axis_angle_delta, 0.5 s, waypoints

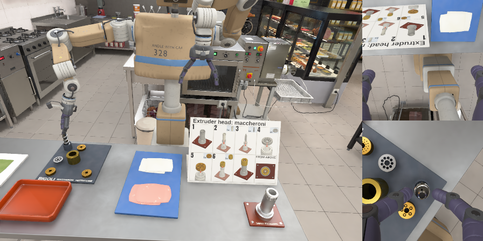R 348 -522 129, 18 -29 -94, -85 -53 0, 25, tips 0 -21 146, 0 20 147. L 393 115 436, 0 0 -100, 0 -100 0, 126, tips 0 75 146, 0 -74 147. Base. Camera 1232 30 766, -85 2 -53, -1 100 6

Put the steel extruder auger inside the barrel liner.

right gripper: 1.4; thumb: 0.0 0.6 0.0; index: 0.0 -0.7 0.0
left position: 0.0 0.0 0.0; rotation: -0.82 0.53 0.20 0.1
base: 0.0 0.0 -0.1
